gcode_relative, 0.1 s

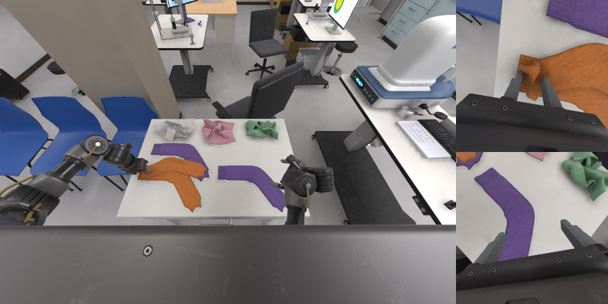R 413 -227 916, 49 38 -79, 80 -56 22, 110. L 463 441 828, 14 0 -99, 1 -100 0, 38. Base. Camera 119 0 1553, 53 0 -85, 0 -100 0

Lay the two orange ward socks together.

T2 G91 G1 X0.0 Y0.0 Z0.0 A0.0 B0.0 C0.0 S49.1
